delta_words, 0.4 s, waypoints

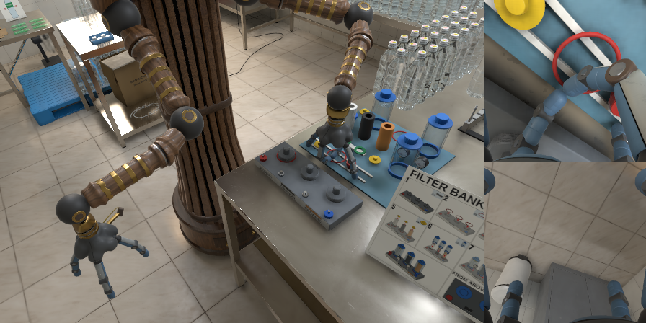R -505 931 532, 0 100 0, 27 0 -96, 195, tips 0 -110 179, 109 0 179, 0 109 179, -109 0 179. L 274 899 922, 0 100 0, 81 0 59, 2, tips 0 10 163, 118 0 176, 0 -11 163, -119 0 176. Base. Camera 924, -6 69 72, 100 8 0

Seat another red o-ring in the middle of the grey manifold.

R right 0m500500500 L right 10 up 51 away 9 tipaway 0 open 14t500507500i519500489m500493500r478500487 B500500500
